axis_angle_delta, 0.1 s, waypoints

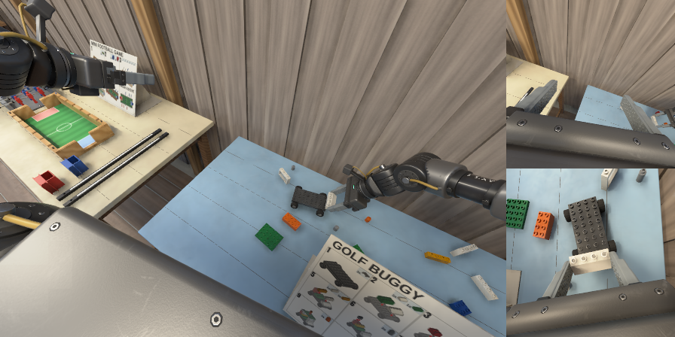R 579 -82 72, -2 50 -86, 100 3 0, 63. L 426 475 491, 88 -3 -48, -2 -100 2, 110. Base. Camera 121 32 715, 58 25 -78, 40 -92 0

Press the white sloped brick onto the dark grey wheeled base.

right position: 0.6 2.1 -0.6; rotation: 0.27 -0.79 0.55 0.3; gripper: 5.3
left position: 0.0 -0.1 0.0; rotation: 0.24 -0.73 -0.64 0.1
base: 0.0 0.0 0.0
